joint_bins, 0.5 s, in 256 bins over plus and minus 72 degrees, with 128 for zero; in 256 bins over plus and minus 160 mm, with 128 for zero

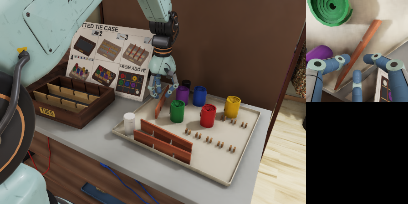R joints -7 54 75 -1 47 -95, 600 76 62, -1 0 -100, -22 98 0, 29, tips 0 -23 147, 19 11 147, -19 12 147. Torso joints 311. Base. Camera -65 -249 488, 75 40 -53, 48 -88 1

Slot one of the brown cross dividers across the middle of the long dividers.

128 131 127 128 126 128 53 128 128 128 128 128 128 128 128 128 128 128 128 128
